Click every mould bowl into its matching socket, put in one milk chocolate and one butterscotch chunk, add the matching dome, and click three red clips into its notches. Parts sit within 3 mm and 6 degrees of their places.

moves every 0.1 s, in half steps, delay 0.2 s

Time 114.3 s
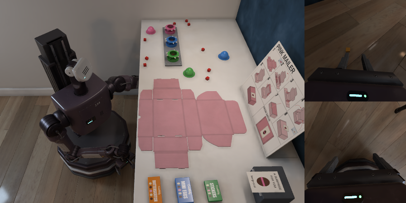C549 R454860420500600500429500430110e370836433 L539915489550571450429500429039e499793547

L510502502
hold
hold
hold
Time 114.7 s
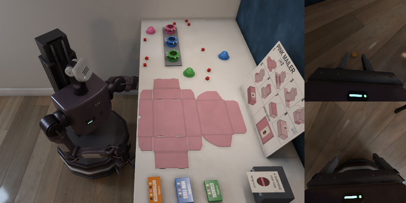C549 R454860420500600500429500430110e370836433 L543916490550571450429500429039e499795545

hold
L500500500
L502502499499498498500
L505510496
L506516495500498500500
L506522492500496500500
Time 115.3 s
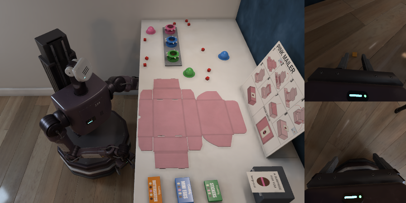C549 R454860420500600500429500430110e370836433 L543917490551570450430500428039e499796544

L508524494
L506524495500498500500
L505518496500498500500
L505512496500498500500
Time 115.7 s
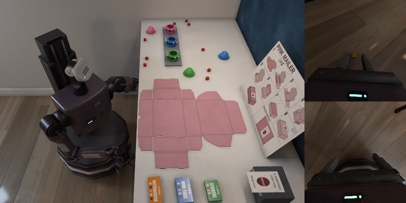C549 R454860420500600500429500430110e370836433 L545922488552570451432500427039e497801541

hold
L501500502
hold
L500498500500500500476
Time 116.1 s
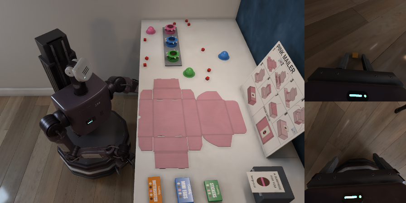C549 R454860420500600500429500430110e370836433 L546925488552571452432500426039e497803539

hold
hold
hold
hold
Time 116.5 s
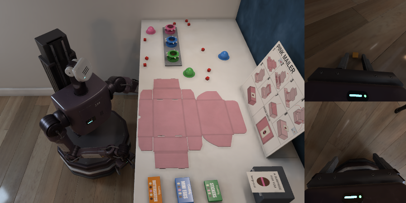C549 R454860420500600500429500430110e370836433 L546925488552571452432500426030e497803539

hold
L499494498
L496488498
L490472501
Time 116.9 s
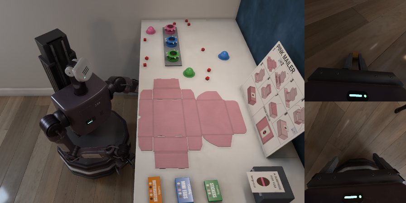C549 R454860420500600500429500430110e370836433 L545924487552571452432500426017e497803539

L483448501
L476432499
L467428498
L457434499e507448533
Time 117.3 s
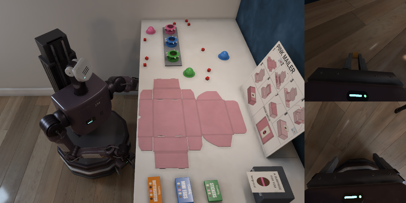C549 R454860420500600500429500430110e370836433 L542915488552571452432500426017e499794546

L446442498
L436452499
L426464499
L422474500
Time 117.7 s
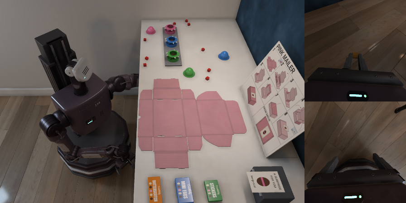C549 R454860420500600500429500430110e370836433 L530902487552571452432500426017e500784553

L422480500
L436486499
L459492498
L480496498
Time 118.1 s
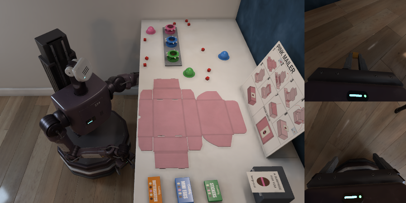C549 R454860420500600500429500430110e370836433 L514898488552571452432500426017e498784556

hold
hold
hold
hold
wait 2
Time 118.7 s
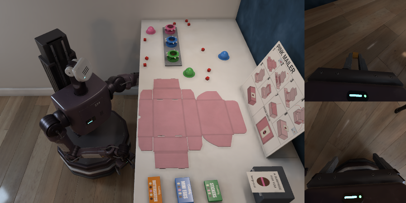C549 R454860420500600500429500430110e370836433 L512897487552571452432500426017e498784555

B499500500
B493497500
B483493500
B470488500
B459484500
B451481500
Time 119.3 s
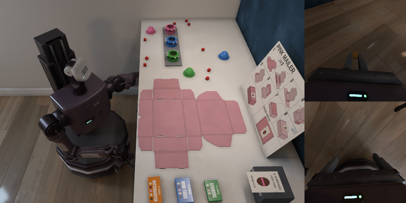C549 R448860423500600500429500430110e363836436 L505897490552571452432500426017e491784558

B446479500
B443477501
B443477501
B445478500
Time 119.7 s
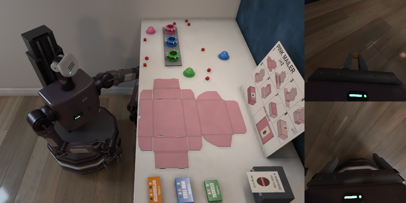C549 R428860432500600500429500430110e340836446 L485897499552571452432500426017e468784569

B450481500
B457484500
L500500500 B467487500
B478491500
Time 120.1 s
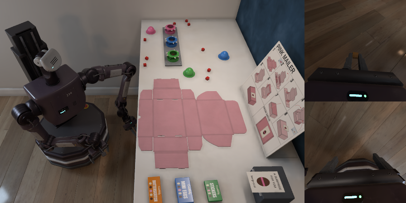C549 R403860443500600500429500430110e319836456 L460897510552571452432500426017e446784578

B491496500
hold
hold
hold
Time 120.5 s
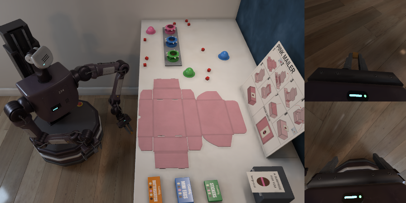C549 R397860446500600500429500430110e313836458 L454897513552570452432500426017e440784581

hold
hold
hold
R500498500
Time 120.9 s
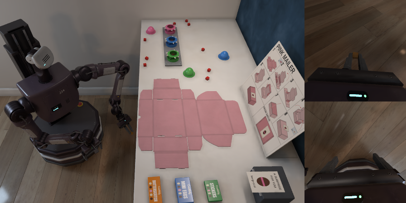C549 R397860445500600500429500430110e313836458 L454897512552571452432500426017e440784581

R500494500 L500492500
R500486500e500486500 L500486500e500488500
R500478500e500476500 L500478500e500480497
R497472500e500470500 L500472500e500474497
R497468500e500466500 L499466498e502468499
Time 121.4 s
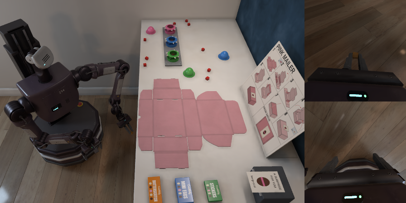C549 R397857445500600500429500430110e313833458 L454895513552571452432500426017e440782581

R500460500e500460500 L500458500e500462500
R500454500e503458500 L500452500e500456503
R500448500e504458499 L498448501e501452504
R500450500e504458499 L500450500e500454503
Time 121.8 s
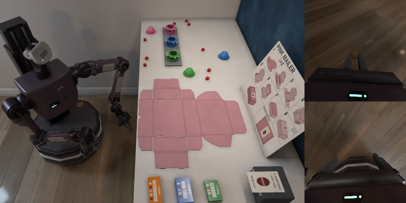C549 R397848445500600500429500430110e313825458 L454886513552571452432500426017e440773581

R498454501e503458500 L500454500e500458500
R497458500e500460500 L498458501e500460500
R497460500e500460500 L500458500e500460500
R500460500e502460499 L498458501e500460500
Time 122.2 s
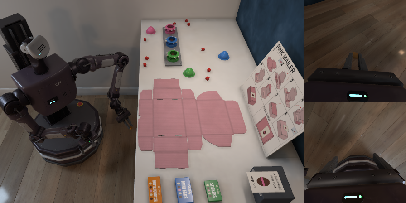C549 R397839445500600500429500430110e314816458 L454877513552571452432500426017e440763581

R500460500e502460499 L499460498e500462497
R499458498e500460500 L499460498e502462499
R497460500e500460500 L500460500e500462500
R498458501e501460502 L498456501e498460501
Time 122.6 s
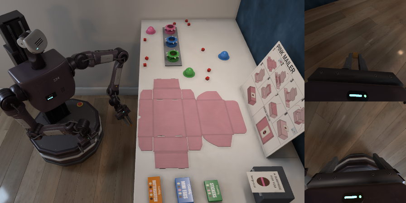C549 R397830445500600500429500430110e314807458 L454868512552571452432500426017e440754581

R498458501e501460502 L498458501e500460500
R500460500e502460499 L500460500e502462499
R500462500e502460499 L500460500e502462499
R499462498e500460500 L500460500e500462500
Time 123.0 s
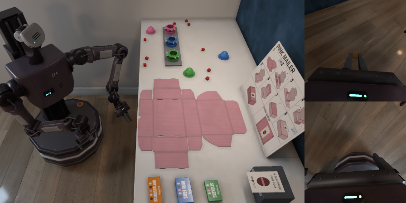C549 R397821445500600500429500430110e314798458 L454859513552571452432500426017e440745581

R497460500e500460500 L499460498e500462500
R498456501e502460499 L497456500e500460500
R498458501e503460500 L500456500e500458500
R499460498e501460502 L500460500e502460499
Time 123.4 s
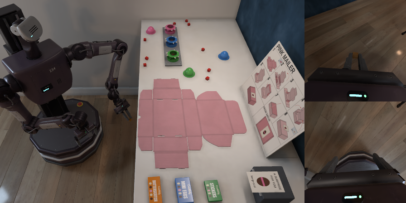C549 R397813445500600500429500430110e314789458 L454850512552571452432500426017e440737581

R499462498e500460500 L500462500e500462497
R498458501e502458499 L498458501e500460500
R498456501e502458499 L497454500e500458500
R499458498e502458499 L499458498e500460500
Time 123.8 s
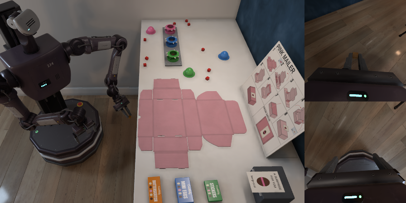C549 R397804445500600500429500430110e313780458 L455842513552571452432500426017e440728581

R499460498e500458500 L500460500e500462500
R498456501e503458500 L498456501e500458500
R498456501e503458500 L500454500e502458499
R499458498e503458500 L500456500e500458500
